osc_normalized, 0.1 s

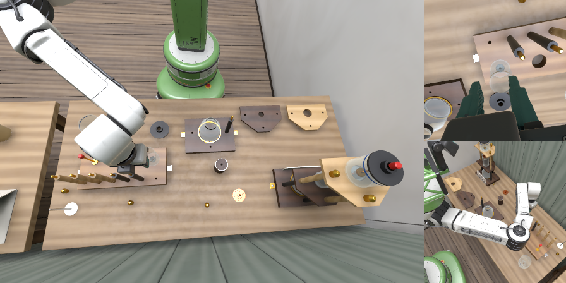R 855 -49 952, 0 0 -100, 14 -99 0, 36. Base. Camera 959 145 1541, -31 4 -95, -7 100 7

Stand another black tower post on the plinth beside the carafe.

[0.041, -0.062, -0.032, 0.000, 0.000, 0.000, 0.24, 0.000, 0.000, 0.000]
